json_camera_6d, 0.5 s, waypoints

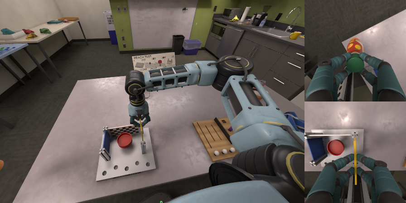R -57 95 520, 0 71 71, 98 -12 13, 0, tips 19 -7 130, 19 8 131, -19 8 131, -19 -7 131. L -612 120 273, 0 71 71, 28 -68 68, 16, tips 19 16 130, 19 -16 130, -19 -13 130, -19 12 130. Base. Camera 1425, 0 -71 -71
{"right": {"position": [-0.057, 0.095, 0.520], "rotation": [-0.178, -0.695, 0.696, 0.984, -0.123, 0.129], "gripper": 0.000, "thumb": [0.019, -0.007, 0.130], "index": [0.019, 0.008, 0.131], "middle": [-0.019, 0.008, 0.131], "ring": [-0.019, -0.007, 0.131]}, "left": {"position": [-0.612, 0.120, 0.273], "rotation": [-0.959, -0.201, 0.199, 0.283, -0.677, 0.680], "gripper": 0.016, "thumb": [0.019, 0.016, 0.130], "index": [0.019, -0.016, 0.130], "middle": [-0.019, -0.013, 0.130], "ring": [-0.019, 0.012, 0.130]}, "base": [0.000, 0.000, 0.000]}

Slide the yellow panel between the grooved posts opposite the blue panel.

{"right": {"position": [-0.058, 0.100, 0.527], "rotation": [-0.168, -0.699, 0.695, 0.986, -0.126, 0.112], "gripper": 0.000, "thumb": [0.019, 0.006, 0.123], "index": [0.019, -0.014, 0.117], "middle": [-0.019, -0.014, 0.117], "ring": [-0.019, 0.016, 0.117]}, "left": {"position": [-0.612, 0.119, 0.271], "rotation": [-0.959, -0.201, 0.199, 0.283, -0.677, 0.680], "gripper": 0.000, "thumb": [0.017, -0.009, 0.117], "index": [0.025, 0.020, 0.105], "middle": [-0.012, 0.015, 0.113], "ring": [-0.012, -0.017, 0.113]}, "base": [0.000, 0.000, 0.000]}
